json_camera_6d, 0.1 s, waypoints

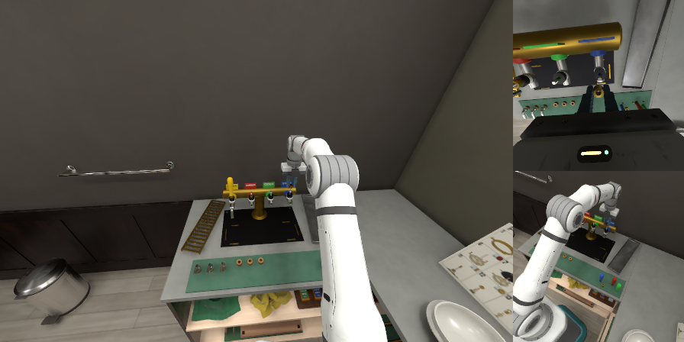R 174 71 861, 0 85 52, 100 -4 7, 18. Base. Camera 806, 0 -85 -53
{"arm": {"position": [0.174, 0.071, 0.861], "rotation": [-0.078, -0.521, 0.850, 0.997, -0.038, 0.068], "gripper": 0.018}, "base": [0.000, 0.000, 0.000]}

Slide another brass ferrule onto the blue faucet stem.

{"arm": {"position": [0.177, 0.073, 0.874], "rotation": [-0.079, -0.526, 0.847, 0.997, -0.040, 0.068], "gripper": 0.000}, "base": [0.000, 0.000, 0.000]}
